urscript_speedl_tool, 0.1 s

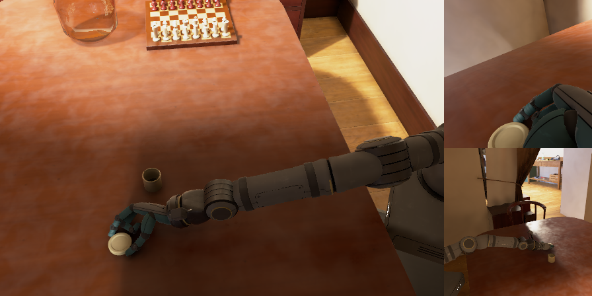R -194 743 437, -63 48 -61, -70 0 72, 30, tips 13 9 105, 13 67 106, 5 37 57. Camera 752, 1 73 68, 100 -1 0

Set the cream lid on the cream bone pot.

speedl(in_tool([0.009, 0.003, -0.011, 0.00, 0.00, 0.00]), a=5)
rq_move(208)
set_thumb([0.000, 0.000, 0.000])
set_index([0.000, 0.000, 0.000])
set_middle([0.000, 0.000, 0.000])
